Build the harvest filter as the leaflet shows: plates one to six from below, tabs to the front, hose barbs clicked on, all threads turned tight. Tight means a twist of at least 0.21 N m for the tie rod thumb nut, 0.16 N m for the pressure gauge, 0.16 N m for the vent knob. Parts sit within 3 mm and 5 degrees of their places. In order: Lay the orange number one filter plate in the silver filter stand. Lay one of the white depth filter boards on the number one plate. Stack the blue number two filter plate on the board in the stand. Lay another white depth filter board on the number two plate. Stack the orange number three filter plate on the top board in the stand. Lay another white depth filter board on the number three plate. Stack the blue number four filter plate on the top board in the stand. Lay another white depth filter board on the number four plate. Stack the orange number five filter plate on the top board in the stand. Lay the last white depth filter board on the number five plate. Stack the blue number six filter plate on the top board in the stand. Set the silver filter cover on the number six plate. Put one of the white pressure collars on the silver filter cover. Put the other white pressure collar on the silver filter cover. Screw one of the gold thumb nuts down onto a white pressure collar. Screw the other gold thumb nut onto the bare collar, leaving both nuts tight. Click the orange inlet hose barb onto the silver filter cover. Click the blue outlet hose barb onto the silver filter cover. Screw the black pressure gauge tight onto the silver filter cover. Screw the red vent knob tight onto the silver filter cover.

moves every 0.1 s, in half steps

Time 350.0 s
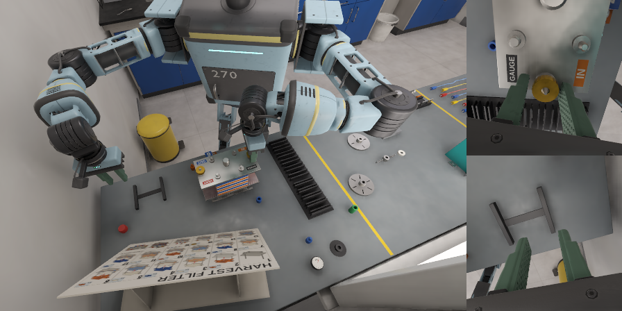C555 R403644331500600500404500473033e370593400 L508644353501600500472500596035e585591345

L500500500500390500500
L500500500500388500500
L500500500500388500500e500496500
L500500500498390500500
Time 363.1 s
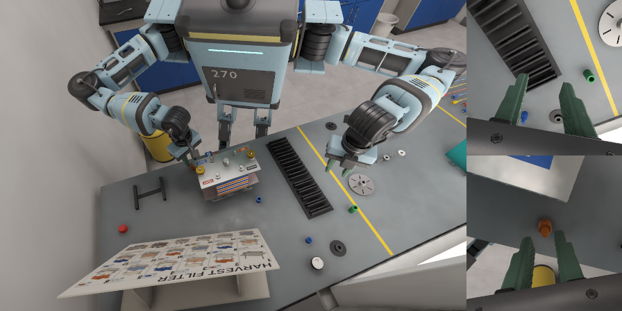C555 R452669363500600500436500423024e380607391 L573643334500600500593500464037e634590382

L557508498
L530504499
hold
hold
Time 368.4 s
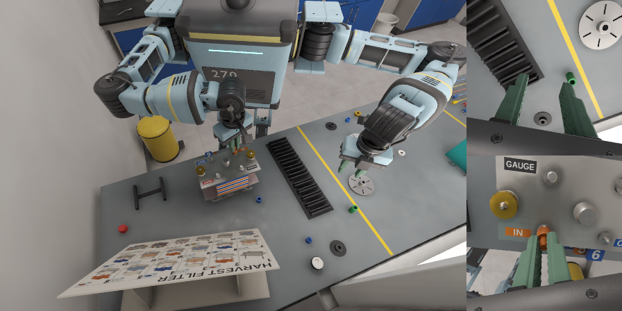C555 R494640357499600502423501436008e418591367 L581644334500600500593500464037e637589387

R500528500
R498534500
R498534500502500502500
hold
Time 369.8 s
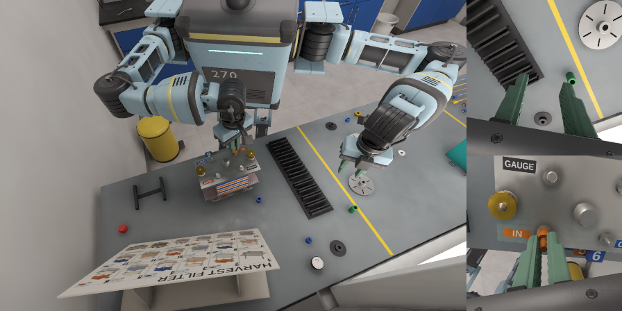C555 R494641357499600502424500436008e418591367 L581644334500600500593500464037e637589387

hold
hold
hold
L500500500
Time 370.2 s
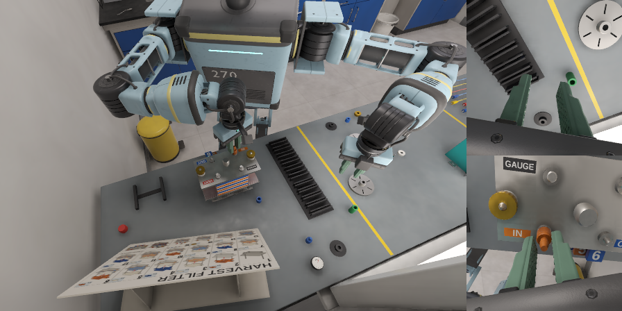C555 R494640357499600502424500436018e418591367 L581644334500600500593500464024e637589387

hold
R498484500 L492506489
R494458501 L478520469
R474442500 L465532449500502500500
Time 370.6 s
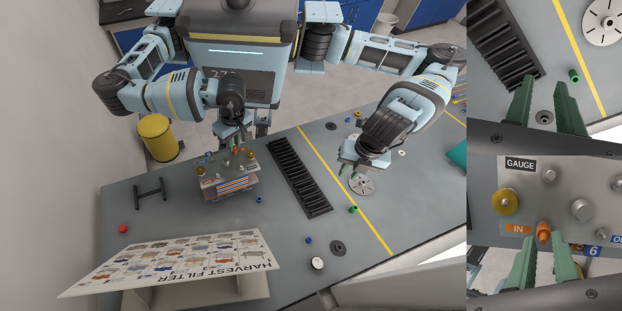C555 R493636357499600502424500436018e418589367 L579646331500600500593500464024e635590384

R445444501 L455540437500504500500
R420460506 L449542430500504500500
R406482508e413490535 L449544428
R400498507500500500500 L449544428500504500500
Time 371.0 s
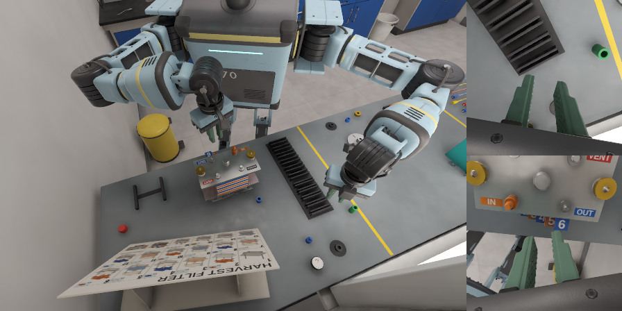C555 R477627358499600502424500436018e403585372 L568655316500600500592500462024e624593369

R400500507 L449544430
R398500507 L451542429498504500500e432514445
R398502509500500500500 L454542431
R398502509 L457536438498502500500
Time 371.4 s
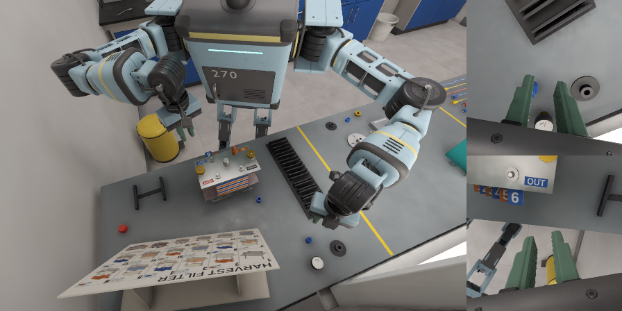C555 R455627360500600501424501436018e384586385 L557664300500600501591500459024e609597356

R398500507 L466532453500502500500
R400498507498500500500 L478518467
R400500509
R400506509 L500502498
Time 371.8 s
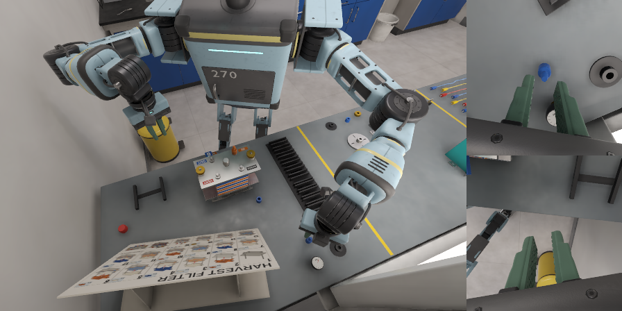C555 R432627362500600500424500435018e369588402 L551669293500600501591501458024e600600352

R402516507e455504579
R412534505e465508571
R426554505e474516561
R446564505
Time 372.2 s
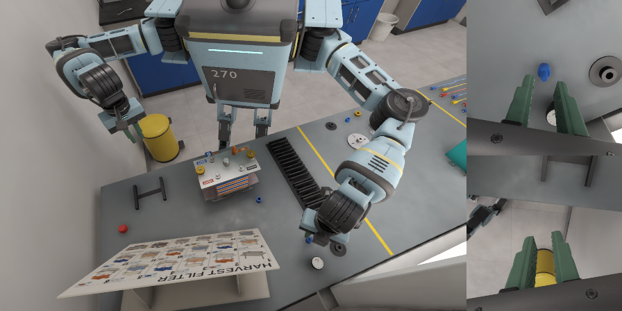C555 R413634363500600500424500435018e361591418 L552669293500600500591500458024e600600352

R466560504 L500502502500502500500
R484540501
R494518501
hold
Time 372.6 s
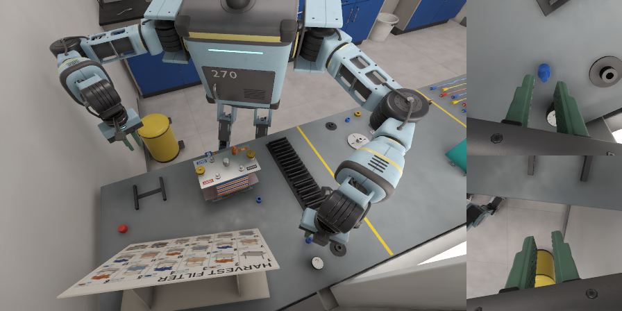C555 R408644364500600501424500435018e359594423 L552669293500600500591500458024e600600352

hold
hold
L500516500500500498500
L500532500
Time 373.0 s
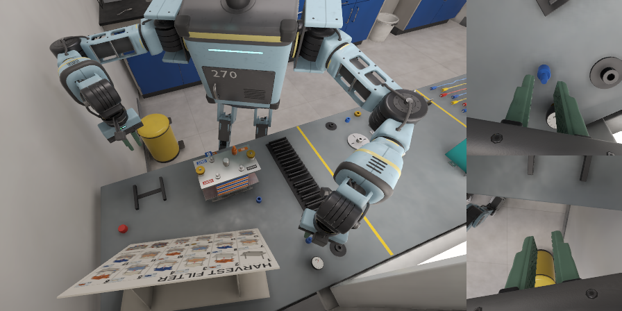C555 R408644364500600500424500435018e359594423 L552671293500600500591500458024e600600352

L500538500
L502532500
L500520502
hold
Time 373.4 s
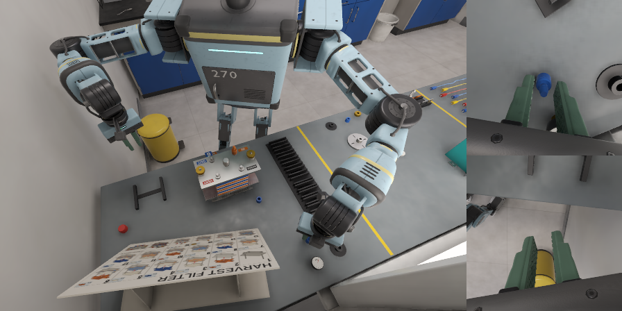C555 R408643364500600500424500435018e359594423 L552677293500600500591500458024e599604352

hold
hold
L502500500500500500476
hold
hold
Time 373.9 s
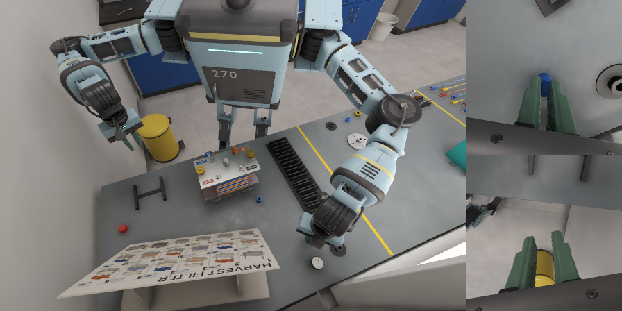C555 R408644364500600500424500435018e359594423 L552677293500600500591500458009e599604352

L500500500
L498482500
L498452500e510472500
L486430511e512462500
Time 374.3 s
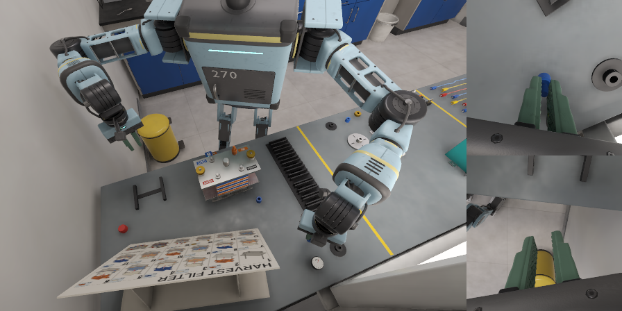C555 R408644364500600500424500435018e359594423 L551670294500600500591500458009e600601352

L462424529500500500500e506464499
L442422540
L437424545
L437428545
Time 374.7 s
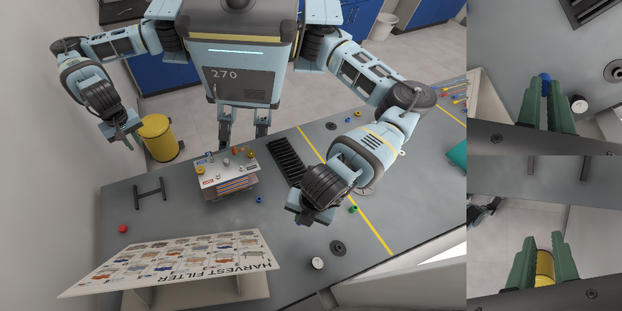C555 R408644364500600500424500436018e359594423 L539653303501600499591499458009e600594351

L437426545
L435428548e478464490
L435428546e472462489
L433432548e465466488
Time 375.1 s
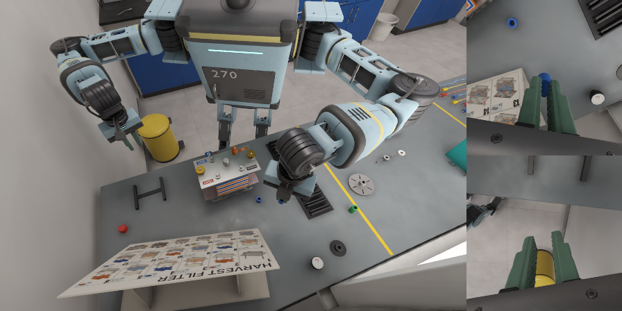C555 R408643364500600500424500436018e359594423 L525637313501600499591499458009e595586349

L430438551500500502500e459468487
L424452554
L418464557
L415482561
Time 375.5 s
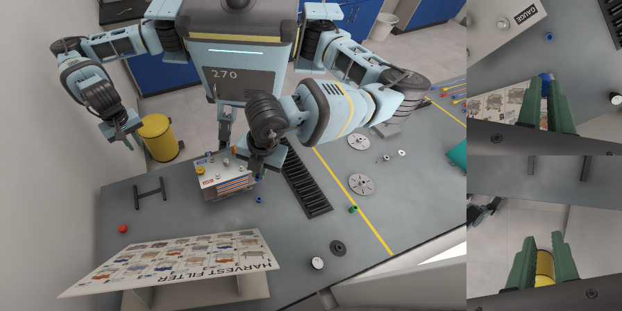C555 R408644364500600500424500436018e359594423 L508627326500600499591500458009e585580346

L413496562e435490487
L413510562e427494488
L415520561e425502490
L417524561e426506494
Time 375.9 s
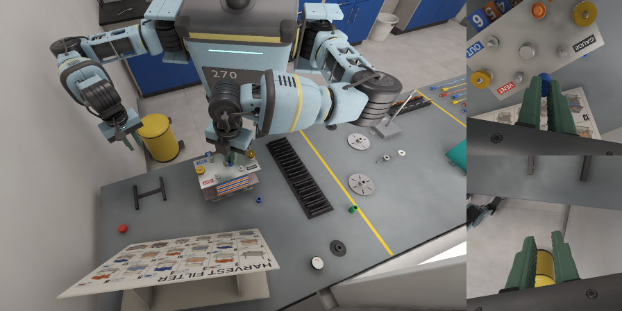C555 R408644364500600500424500436018e359594423 L489630340500600500591500458009e569579343

L419524559
L429524549
L448528537
L469522522
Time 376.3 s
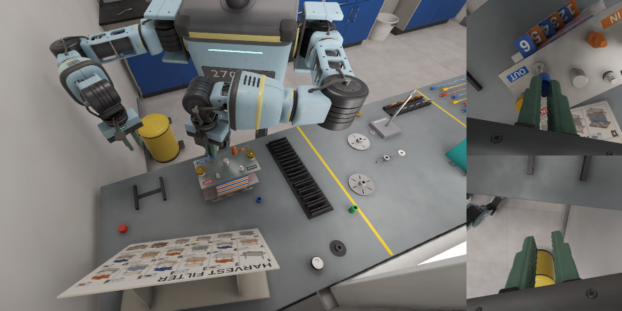C555 R408644364500600500424500435018e359594423 L476636350500600500591500458009e554582343

L489510508
hold
hold
hold
R500500500 L500506500502500498500
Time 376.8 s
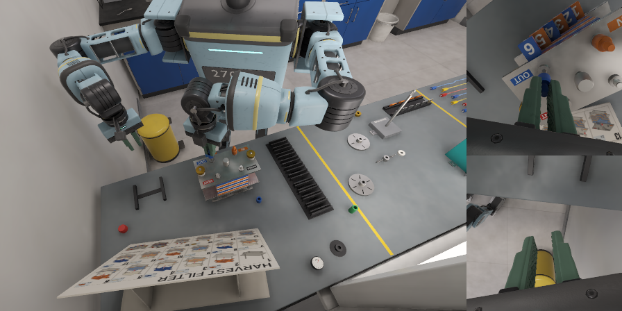C555 R408644364500600500424500435018e359594423 L475636350500600500591500458009e552583343

L500512502
L500516502502500498500
L500516500
L500516500
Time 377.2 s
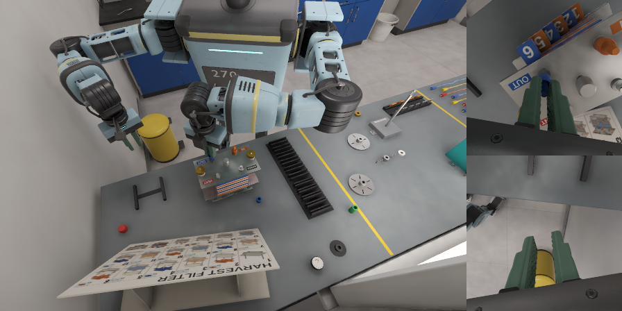C555 R408643364500600500424500436018e359594423 L475639350501600501591499458009e552584343

L500516500
L500518500
L500520500
L500530500
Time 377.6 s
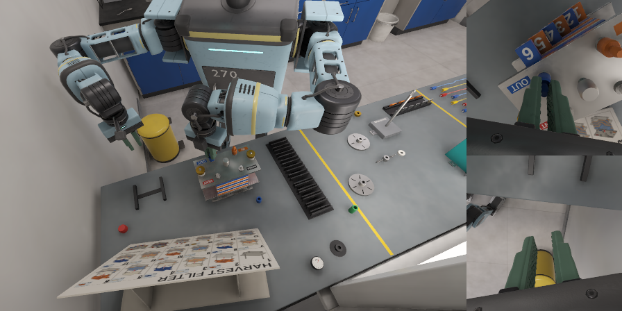C555 R409643364500600500424500435018e359593423 L475641350501600500591499458009e552585343

L500536500
L502536500
hold
hold
hold
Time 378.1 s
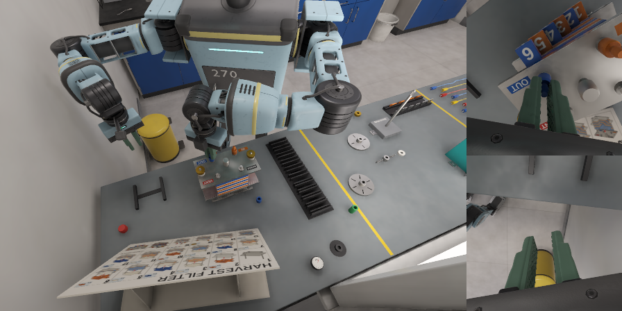C555 R409644364500600500424500435018e359594423 L475641350500600500591500458009e552586343

L500524500e500504500
L500514500
L500506500
L500498500
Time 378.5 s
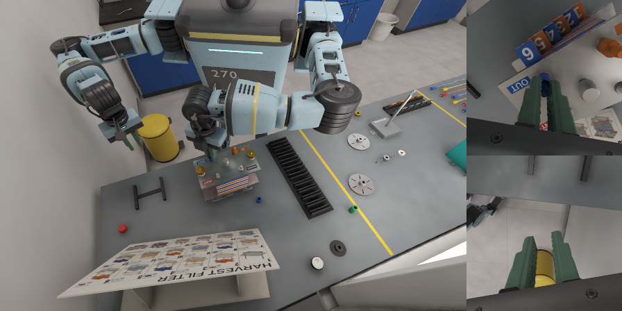C555 R408644364500600500424500435018e359594423 L475641350501600501591499458009e552585343

hold
hold
L500496500500500500540
hold
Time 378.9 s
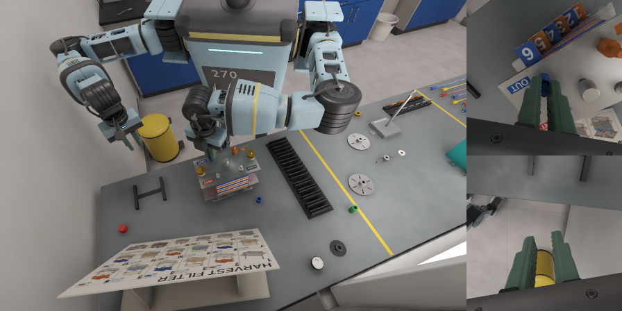C555 R408643364500600500424500436018e359593423 L475641350501600501591500458015e552585343

hold
hold
L500502500
hold
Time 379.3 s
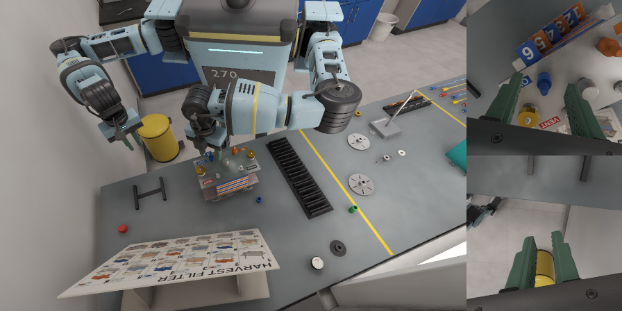C555 R408643364500600500424500436018e359593423 L475641350501600501591499458049e552585343

L504488497500498500500
L511462492500492500500
L528454475500478500500
L552470450500460500500
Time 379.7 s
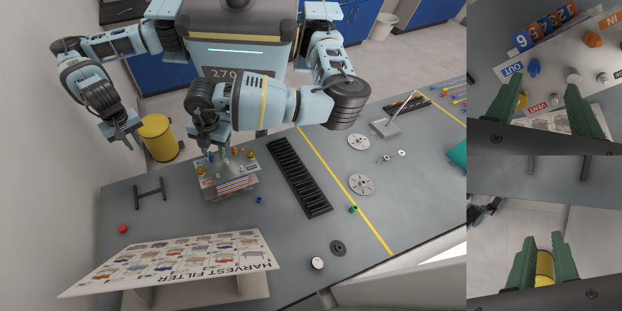C555 R408643364500600500424500435018e359593423 L479634346501600500595499469049e555582343

L570486435500448500500e569488498
L575496430500446500500e571492500
L575500430500446500500e567498503
L575502430500444500500
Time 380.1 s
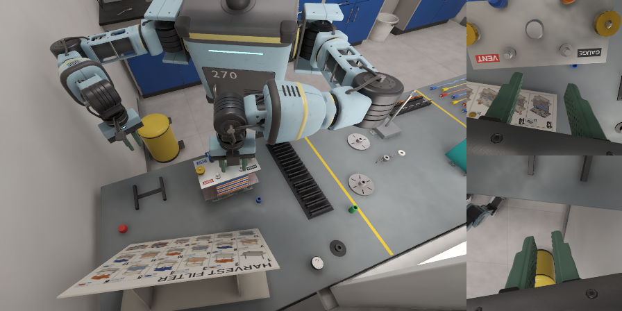C555 R408643364500600500424500436018e359594423 L496632331500600501599500511049e570580343

L575498430498444498500
L578502432500446498500
L575500430500446500500
L575500430500446500500e542498511
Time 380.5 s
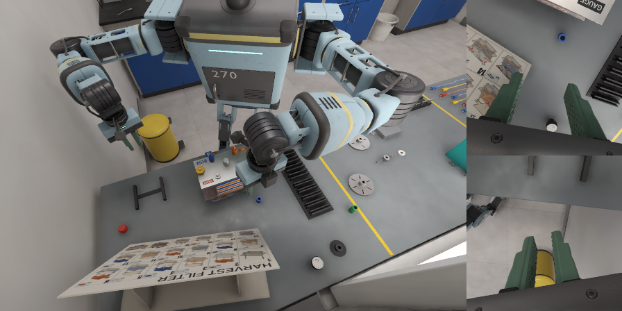C555 R408643364500600500424500436018e359594423 L512632315500600501586499551049e582581345

L575500430500446500500e539496512
L575500430498444500500e530498509
L575502430498444498500
L575500430498446498500
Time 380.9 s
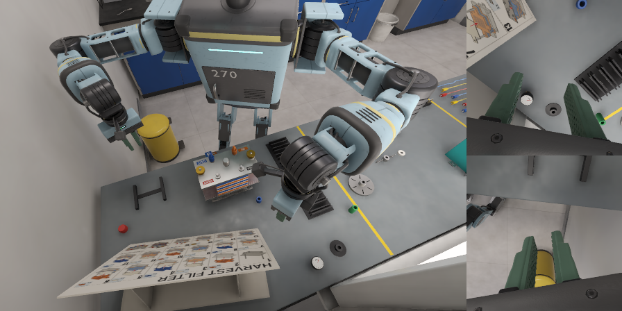C555 R408643364500600500424500436018e359593423 L529632299500600500557500582049e589581347

L576508432500444500500
L574514433500440500500
L568530438500436500500
L561550443498432498500e493518495
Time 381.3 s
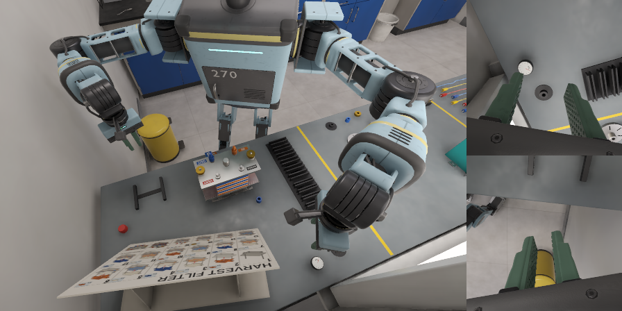C555 R408643364500600500424500435018e359594423 L545637285500600501513499599049e590584347

L551570453498432498500e491526495
L537586465498434500500e489538494
L524594476500438500500
L516596485500444498500
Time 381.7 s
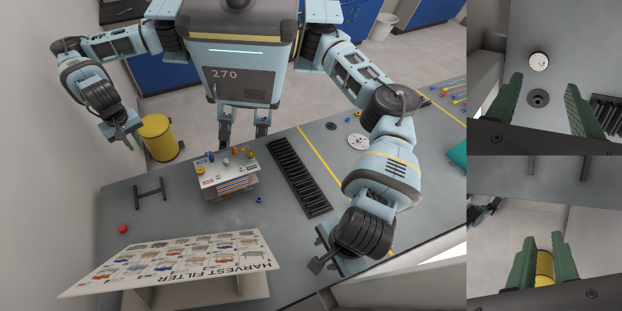C555 R409643364500600500424500436018e359594423 L552656278500600501464499593049e587592346

L509586490498454498500
L507568495498464500500
L506544497500476500500
L502518498500490500500
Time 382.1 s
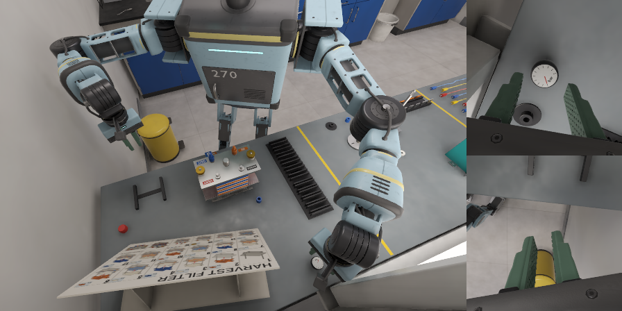C555 R409643364500600500424500436018e359594423 L554669277500600501443500582049e584600346

hold
hold
L502500500
hold
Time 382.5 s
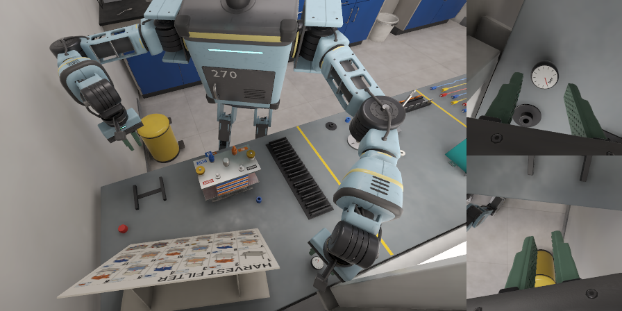C555 R408643364500600500424500436018e359594423 L554669276500600500443500582049e584600346

hold
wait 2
L500514500
L498528498
L496532499
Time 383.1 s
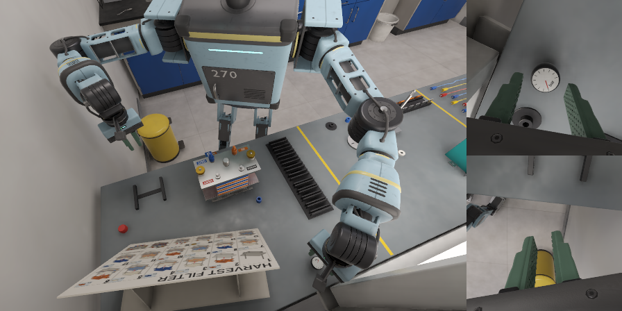C555 R408643364500600500424500436018e359594423 L554672276500600500443500582049e583602346

L496528501
L500524500
L500522500
L500514500
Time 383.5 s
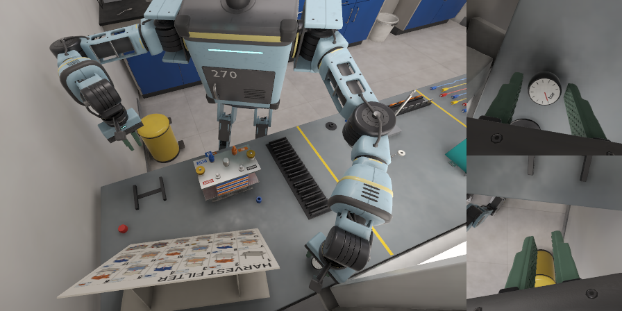C555 R408643364500600500424500435018e359594423 L553678276500600500443500582049e581605346

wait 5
L498500500
hold
hold
hold
L500500500500500500460
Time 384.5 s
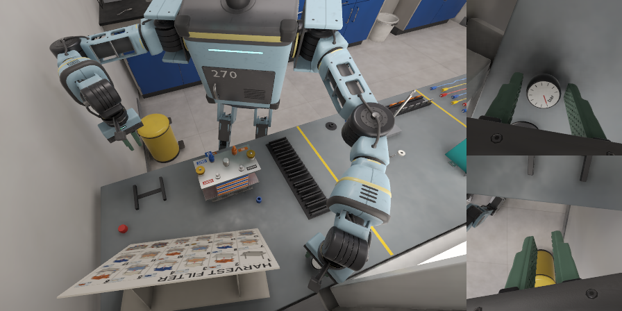C555 R408643364500600500424500436018e359594423 L553679276500600500443500582049e581605346

L500500500500500500460
L500500500500500500460
L500500500500500500465
hold
hold
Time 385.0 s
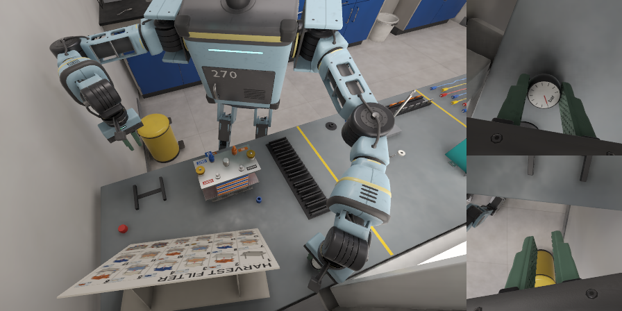C555 R408643364500600500424500436018e359594423 L553679276500600500443500582034e581605346

L500482502
L498452502500498500500e520468499
L487432517500484500500e533454502
L467430542500464500500
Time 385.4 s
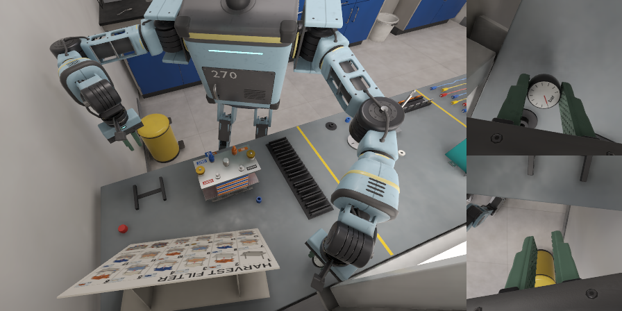C555 R408644364500600500424500435018e359594423 L552670278500600500439500579034e585599346

L451432557500450500500
L444438566500444502500
L443440569500442502500
L442438567502440502500e513464504
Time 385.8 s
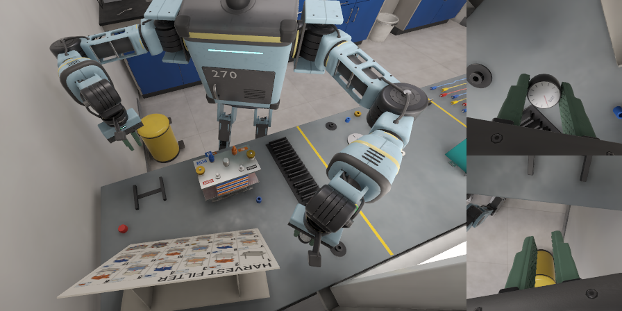C555 R408644364500600500424500436018e359594423 L540656292500600499413501548034e594592348

L442438567502440502500
L443438569502440500500
L441438569502440500500
L440438567500440502500
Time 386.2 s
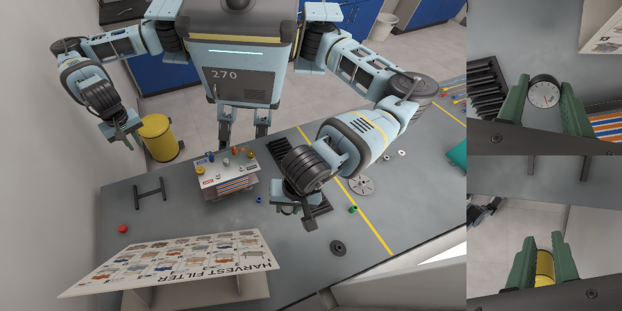C555 R408643364500600500424500436018e359594423 L528642307500600500400500505034e593584348

L442440567500440502500e486464498
L441442569502440500500e475460496
L437456572502438500500e468470493
L434480576500434502500e464478492
